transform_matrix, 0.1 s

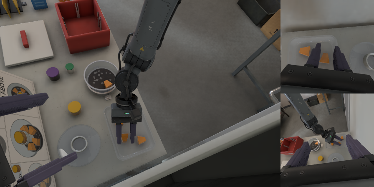R 375 106 1193, -22 81 -55, 97 15 -17, 94. L 367 265 857, 66 -21 -72, -30 -95 0, 35. Camera 485 156 1497, -36 31 -88, 39 91 16
right matrix: 0.050 0.974 -0.222 0.375 0.569 0.155 0.808 0.106 0.821 -0.166 -0.546 1.193; gripper: 0.094
left matrix: 0.683 -0.303 0.664 0.367 -0.219 -0.953 -0.210 0.265 0.697 -0.002 -0.717 0.857; gripper: 0.035

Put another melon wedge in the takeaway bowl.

right matrix: 0.050 0.974 -0.221 0.375 0.568 0.155 0.808 0.106 0.821 -0.166 -0.546 1.193
left matrix: 0.683 -0.303 0.664 0.367 -0.219 -0.953 -0.209 0.265 0.697 -0.002 -0.718 0.842
